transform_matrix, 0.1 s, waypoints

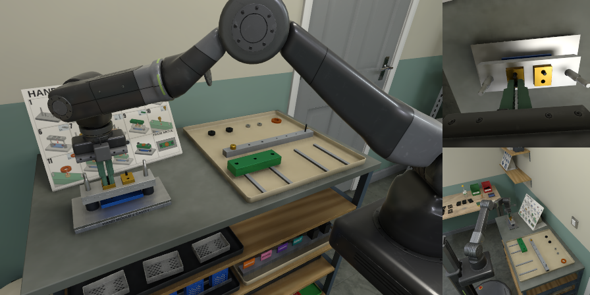R 502 566 100, -1 0 -100, 1 -100 0, 4. Base. Camera -113 575 499, 77 -42 -48, -46 -89 3
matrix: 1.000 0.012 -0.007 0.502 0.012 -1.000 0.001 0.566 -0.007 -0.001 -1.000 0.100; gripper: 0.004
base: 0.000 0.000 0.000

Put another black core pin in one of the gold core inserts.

matrix: 1.000 0.012 0.001 0.502 0.012 -1.000 -0.002 0.565 0.001 0.002 -1.000 0.100; gripper: 0.014
base: 0.000 0.000 -0.001
